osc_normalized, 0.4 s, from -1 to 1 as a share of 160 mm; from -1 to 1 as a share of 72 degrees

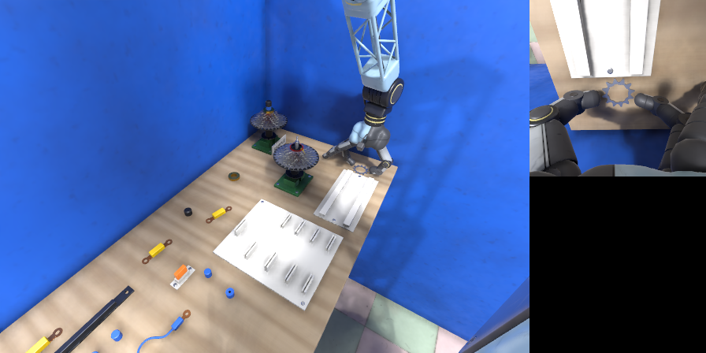R 623 -374 6, -2 0 -100, 94 34 -1, 51, tips 0 -38 161, 30 125 156, 0 36 163, -30 122 159. Camera 184 282 597, 64 -39 -66, -53 -85 -1

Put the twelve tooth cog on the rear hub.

[0.003, 0.002, -0.024, 0.000, 0.000, 0.000, 0.34, 0.000, 0.000, 0.000, 0.000, 0.000, 0.000, 0.000, 0.000, 0.000, 0.000, 0.000, 0.000]
